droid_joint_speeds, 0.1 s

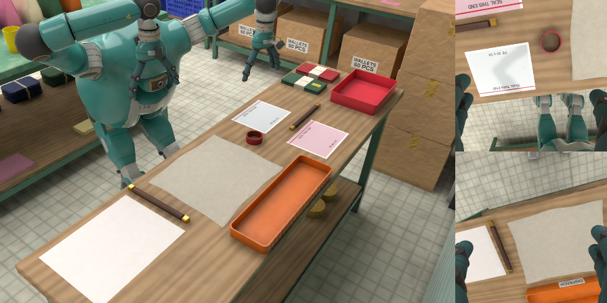R joints 156 76 -86 110 127 -101 -20, 408 -162 289, 0 0 -100, 0 100 0, 126, tips 0 -75 146, 12 74 147, -12 74 147. L joints 151 80 -93 103 -61 98 -36, 478 224 246, 0 0 -100, 0 -100 0, 126, tips 0 75 145, 12 -74 147, -12 -74 147. Torso joints 327. Base. Camera 1349 -742 867, -58 55 -60, 67 74 3

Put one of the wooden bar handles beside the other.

[0.01, 0.02, 0.01, 0.03, 0.01, 0.00, 0.02, 0.00, 0.000, 0.000, 0.000, 0.000, 0.000, 0.000, 0.000, 0.000, 0.000, 0.02, 0.01, 0.01, 0.03, 0.01, 0.01, 0.03, 0.00, 0.000, 0.000, 0.000, 0.000, 0.000, 0.000, 0.000, 0.000, 0.000, 0.000, 0.070, -0.171, 0.18]
